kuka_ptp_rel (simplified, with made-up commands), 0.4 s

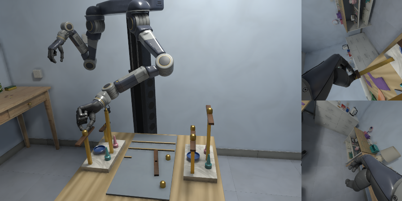R joints 86 31 -46 135 47 -113 -2, 330 -330 394, 0 0 -100, 100 0 0, 30, tips 15 24 125, 24 70 126, 7 69 125, -10 40 66, -21 39 59. L joints 73 45 -115 83 -41 -38 27, 566 338 189, 57 70 -44, -78 63 0, 0, tips 16 -41 122, 17 -52 123, 6 -45 64, -10 -42 57, -21 -41 52. Torso joints 741. Base. Camera 964 1116 605, -68 -65 -34, -68 73 -5

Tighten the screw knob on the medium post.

L: PTP_REL {A1 0.40, A2 -0.01, A3 -0.43, A4 0.38, A5 -0.05, A6 0.03, A7 -0.07}
L: SET_thumb({thumb_x 0.7, thumb_y -5.7, thumb_z -3.6})
L: SET_index({index_x 1.4, index_y 6.2, index_z -3.3})
L: SET_ring({ring_x 0.1, ring_y 0.0, ring_z -1.2})
L: SET_little({little_x -0.3, little_y 0.0, little_z 0.0})
